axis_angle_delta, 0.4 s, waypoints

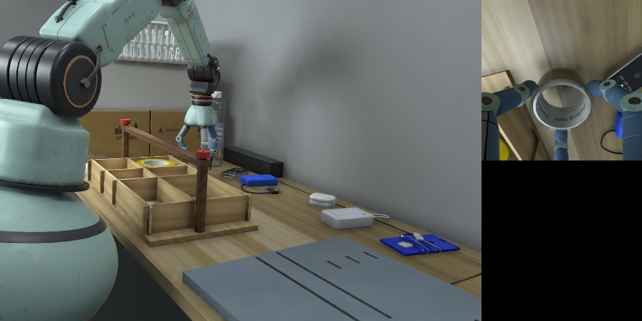R 550 177 66, 0 0 -100, 38 -92 -1, 70, tips 0 -43 147, 37 22 148, -38 21 148. Base. Camera -459 -660 325, 81 55 -20, 57 -82 6

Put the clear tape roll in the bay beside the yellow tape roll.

position: -8.5 -5.5 9.8; rotation: -0.13 0.79 -0.61 4.4; gripper: 5.6; thumb: 0.0 1.2 -0.2; index: -1.5 -0.8 -0.3; middle: 1.7 -1.0 -0.4
base: 0.0 0.0 0.0
